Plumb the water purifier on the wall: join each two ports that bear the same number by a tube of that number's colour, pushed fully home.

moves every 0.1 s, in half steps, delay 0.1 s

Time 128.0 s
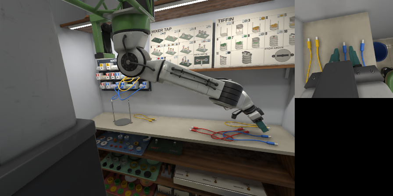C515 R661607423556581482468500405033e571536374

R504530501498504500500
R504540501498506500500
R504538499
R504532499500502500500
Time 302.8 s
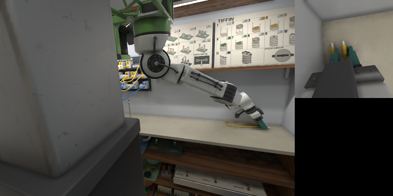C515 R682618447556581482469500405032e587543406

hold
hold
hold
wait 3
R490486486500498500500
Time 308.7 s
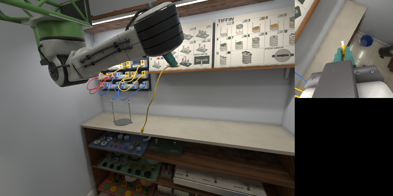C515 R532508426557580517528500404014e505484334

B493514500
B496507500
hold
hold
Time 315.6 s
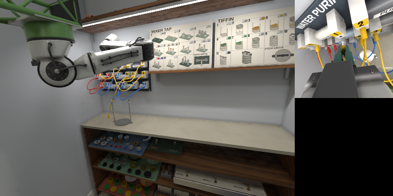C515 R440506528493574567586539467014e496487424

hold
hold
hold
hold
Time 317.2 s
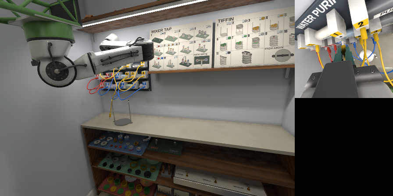C515 R440506529493574567586539467014e496487424

R504498511
R504498509
R502500509
R502500509
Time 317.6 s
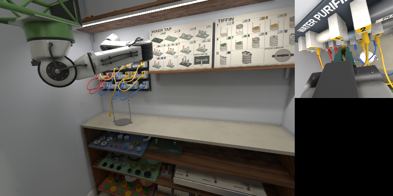C515 R441506531493574567586539466014e495487426

R504500511
R507498516
R508498520
R512498525
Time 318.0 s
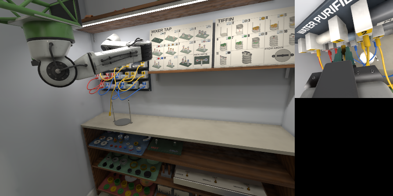C515 R441506533492574566586539466014e494487427

R514498525500500500500
R515498529e492492509
R517498530e495498507
R516498525e497506507
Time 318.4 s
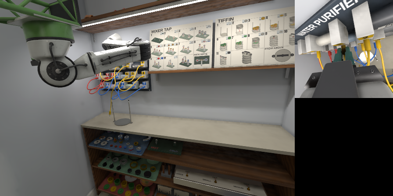C515 R442506536491577564586538466014e492485429

R514498523506504499500e497506507
R508498514509504498500e502506498
R501500506513504496500e508508491
R501498504
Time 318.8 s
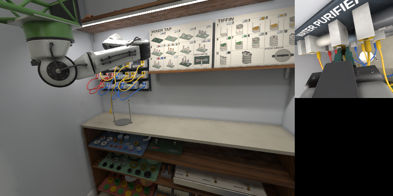C515 R442506536491577564586538466014e492486429

hold
hold
hold
hold
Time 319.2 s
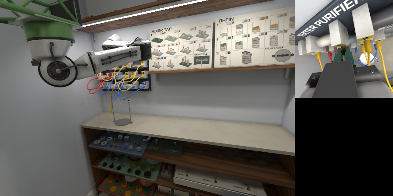C515 R442506536492574566586539467014e493486428

hold
R501498504
hold
hold
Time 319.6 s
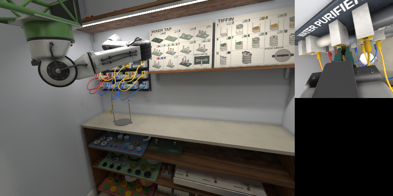C515 R442506536492574566586539467014e493486428

hold
hold
hold
hold
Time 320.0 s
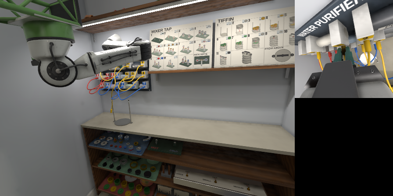C515 R442506536492574566586539467014e493486428

hold
hold
hold
hold
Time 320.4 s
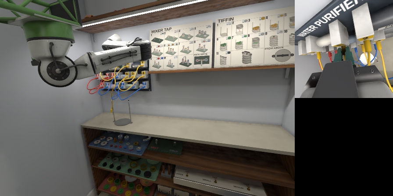C515 R442506536492574566586539467014e493486428

hold
hold
R500500500500500500500
hold
hold
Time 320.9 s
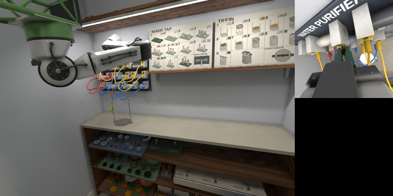C515 R442506536492574566586539467014e493486428

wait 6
R500500500500500500510
R500500500500500500507
hold
hold
hold
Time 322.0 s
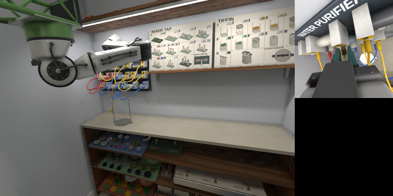C515 R442506536492574566586539467024e493486428

hold
R499488486500496498509
R497468461501490496500
R495458432500476488500
R495460409500458480500e531476435
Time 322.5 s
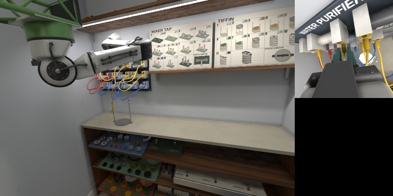C515 R442502530491574566589537472025e496484423

R495478397497448475500e532482427
R497504398493444474500e529494432
R496532402487444471500
R497552406483446470500
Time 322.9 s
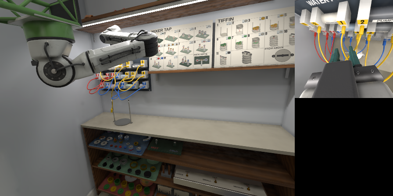C515 R441499512482578560598521502033e501482412

R494570411482446468500
R493586417480448468500e511514476
R487600426480450466500e506514489
R481610439482450464500e501514506
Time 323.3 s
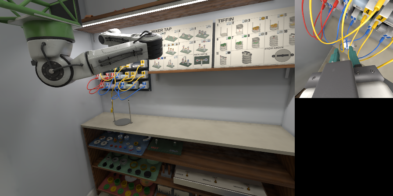C515 R441516491482590541591499542033e505486404

R474614452482450464500e495516528
R466614463484450464500e487516546
R460612476489450463500e483516560
R457606490493450464500e474518572
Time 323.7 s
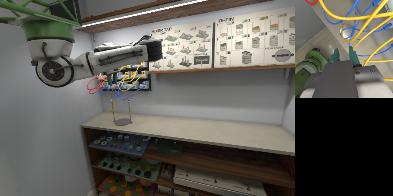C515 R436537482493596527570485570033e504488409

R457596500497450463500e464520583
R458588508501450464500e458520584
R459580513503450464500e454516581
R462572517505450462500
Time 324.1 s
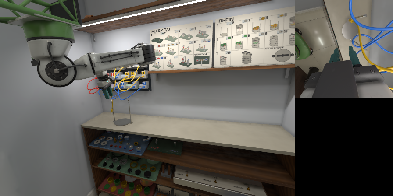C515 R427558482510596525534473590033e496493426

R468562520507450461500
R472556521509450461500
R476550522511452461500
R477546522513454462500
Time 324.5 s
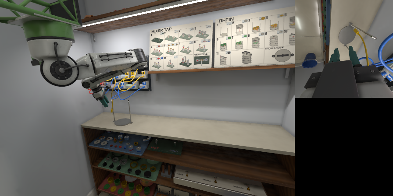C515 R420573486526589537489465593033e484496442

R482542521515454462500
R486538522516454460500e447510545
R488534520518454461500e446514539
R490532522518456461500e462538527
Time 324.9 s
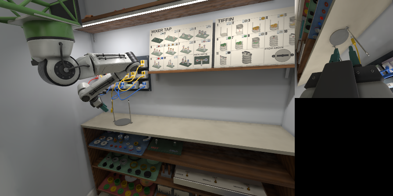C515 R416582490534576556449465578033e472499452

R494530523518458461500
R497526526517460463500e487554506
R501518529516466470500e510554490
R509514530510478481500e519542483
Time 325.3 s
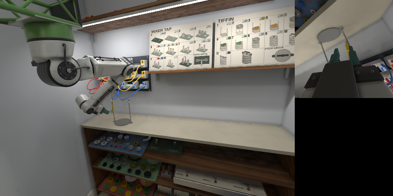C515 R414589496531555577416477550033e466511456

R509508526506488491500e517520487
R506502513503496496500e510512492
Re500506498
hold
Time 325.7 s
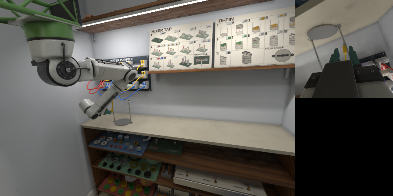C515 R415591501528550582411481542033e468513454

hold
hold
hold
hold
R508500514e514510488
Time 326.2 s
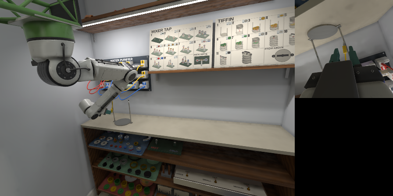C515 R415591501528550582411481542033e468514454

R515500529500500502500e526516479
R521502539e531520473
R519500538e530524473
R516500532e523522478
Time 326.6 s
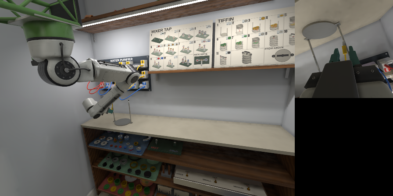C515 R419591508528551582412480543033e474518449

R510500522e515516485
R506500511
hold
hold
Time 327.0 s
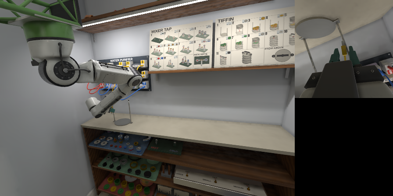C515 R420591511528550582412480542033e476520447

R498500500500500500467
hold
hold
hold
hold
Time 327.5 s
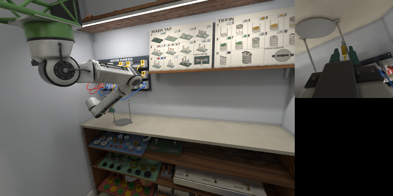C515 R420591511528550582412480542030e475520447

hold
hold
hold
hold
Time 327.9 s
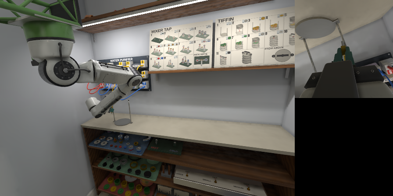C515 R420591511528550582412480542014e475520447

hold
R495492473503508507500e512538478
R490488445505520515500e517566465
R489494429505532525500
R489500429506542534500
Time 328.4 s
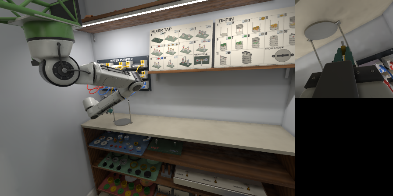C515 R419590504532551580418473550014e477527443

R488494437503548537500
R485482448499548536500
R484474464498542532500e479544492
R484470479497534528500e483506513
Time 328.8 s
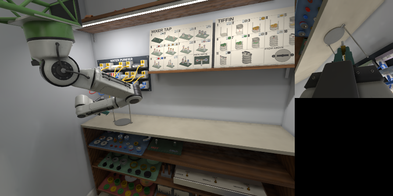C515 R416587490542562566453453574014e474545437

R482462486497532528500e488434553
R476444487496536534500e489386571
R467426490495542538500e484386564
R460416495494546542500e479410547
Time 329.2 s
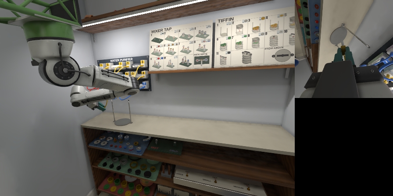C515 R412578488542572555481448583014e472533445

R455410502494546542500e479420537
R451404509494546542500e482406531
R450400515496546542500
R447398521498546542500
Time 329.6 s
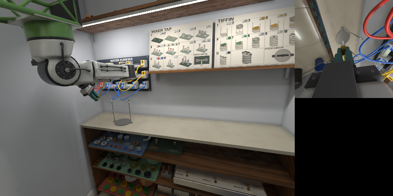C515 R401555489532587537531453583014e467511455

R446398526500546541500
R443396534502546541500
R444398540505548540500
R447404545507548540500
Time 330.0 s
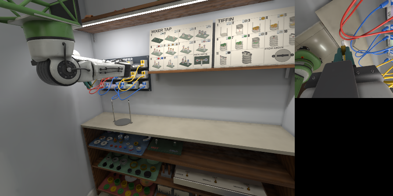C515 R390536495517594530565467568014e461509459

R452410550509548538500
R463418558511548537500e506366489
R472428564516548536500e533288455
R487434571518550536500e522352461
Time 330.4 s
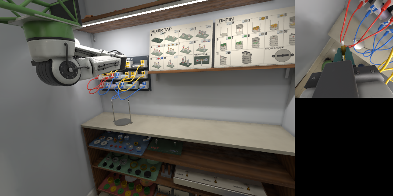C515 R380518506503595532591484539014e455496462

R498448575518550536500
R513466580518548536500
R526472580518548534500e511536504
R537484584518548534500e513544505
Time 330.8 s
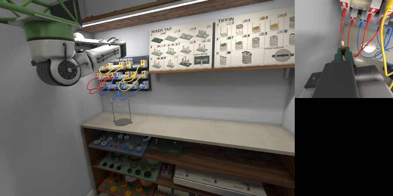C515 R381507522492589544600508502014e458479457

R544494588516548534500e514536501
R550498589514544533500
R547504584511534529500
R536508566507522518500
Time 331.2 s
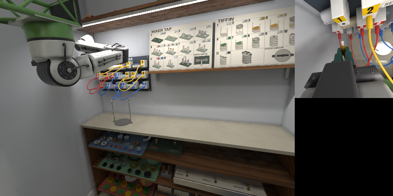C515 R389506541487582556590533472014e460487458

R522506543503510507500
hold
R503502505
hold
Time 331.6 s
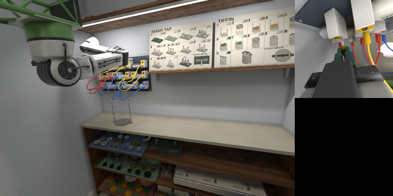C515 R393507549487580558586539466014e459491459

hold
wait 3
R499496504
R500496510
R502496513
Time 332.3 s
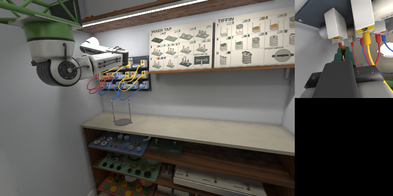C515 R393507549487580558586539467014e459491459

R506498513e498492500
R507498516
R510500522
R512498525
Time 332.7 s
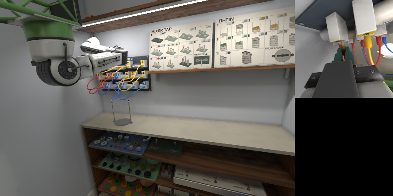C515 R394507552487581558586538466014e457490460

R516498523500502502500
R519498528
R521500530
R518498526504502499500
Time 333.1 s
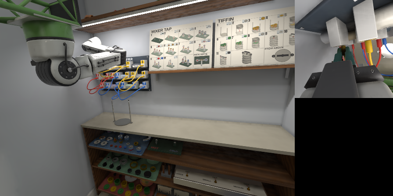C515 R395507554485582555586539466014e456490460

R516498523
R508500514509504498500
R499500504511504498500
R500498502509504498500
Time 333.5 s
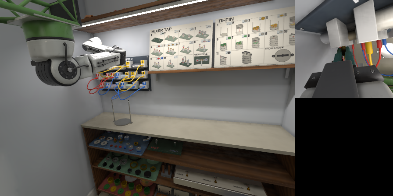C515 R395507554485582555586538466014e456490460

R500498502
hold
R502498502
R500500500500500500500
hold
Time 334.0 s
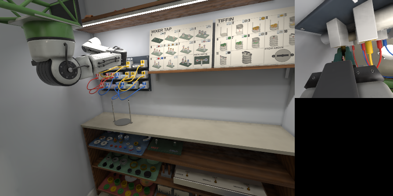C515 R395507554486581558586539466014e457491460

hold
hold
R498500500500500500510
R498500500500500500507
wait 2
R500498498500500500513
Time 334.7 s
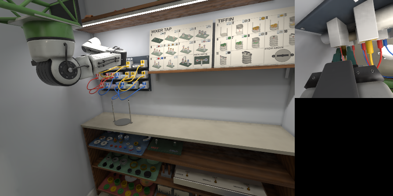C515 R395507554486580558586539466023e456491460

R501484484502500498500
R498466465503502496500
R490454445508504489500
R476452430516506481500e513460486
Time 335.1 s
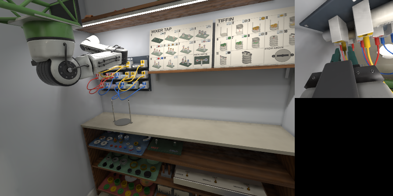C515 R394501548490579561587537466034e459488459

R459462425520508471500e496450491
R444470428520508467540
R441472436518506469540
R446466443515504474540
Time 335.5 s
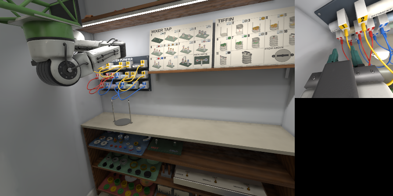C515 R385495534507570571591524466047e457480458

R460468454512502480534e461456503
R473476469507502483500
R487488481504500491500
hold
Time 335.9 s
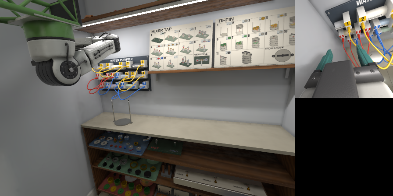C515 R378489525518562576593514466083e449471459

R500498500
hold
hold
hold
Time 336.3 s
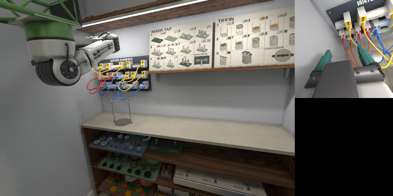C515 R378489525518562576593514467085e448471459

hold
hold
hold
hold
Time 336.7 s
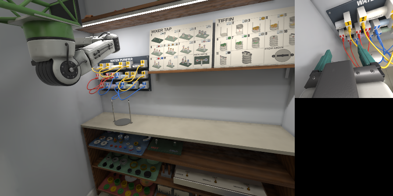C515 R378489525518562576593514467085e448471459

hold
hold
